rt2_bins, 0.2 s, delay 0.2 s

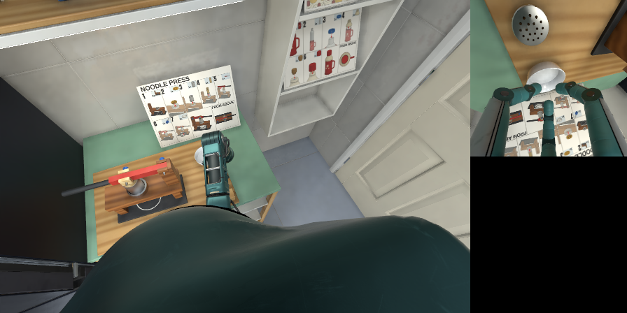R 537 -139 104, 51 21 -83, 49 72 49, 28, tips 0 -23 152, 19 11 152, -19 11 153. Base. Camera 89 -30 890, 44 -22 -87, -45 -89 0

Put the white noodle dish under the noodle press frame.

0 128 125 121 149 130 109 207 128 128 128 128 128 128 128 128 128 128 128 128
